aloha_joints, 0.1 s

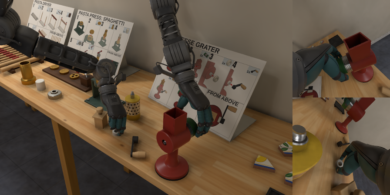R joints -20 8 -49 83 -53 -62 84, 225 -62 17, -3 -13 -99, 97 -24 0, 16, tips 16 25 123, 16 68 124, 6 44 73, -10 41 65. L joints 10 11 -44 84 -6 -51 54, 483 16 129, -1 -19 -98, -100 0 1, 64, tips 15 -8 125, 21 -87 126, 4 -87 125, -12 -82 122. Torso joints 690. Camera 865 -547 637, -61 60 -52, 71 71 0
[0.176, 0.201, -0.777, 1.463, -0.101, -0.890, 0.939, 0.67, 0.015, -0.008, 0.125, 0.021, -0.087, 0.126, 0.004, -0.087, 0.125, -0.012, -0.082, 0.122, -0.348, 0.145, -0.849, 1.456, -0.924, -1.089, 1.469, 0.16, 0.016, 0.025, 0.123, 0.016, 0.068, 0.124, 0.006, 0.044, 0.073, -0.010, 0.041, 0.065, 0.690]

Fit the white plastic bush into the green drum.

[0.181, 0.209, -0.786, 1.469, -0.125, -0.916, 0.986, 0.72, 0.015, -0.005, 0.125, 0.021, -0.088, 0.126, 0.004, -0.088, 0.125, -0.012, -0.089, 0.122, -0.348, 0.146, -0.849, 1.456, -0.924, -1.088, 1.470, 0.26, 0.015, 0.020, 0.124, 0.016, 0.075, 0.125, 0.006, 0.044, 0.075, -0.010, 0.040, 0.067, 0.690]
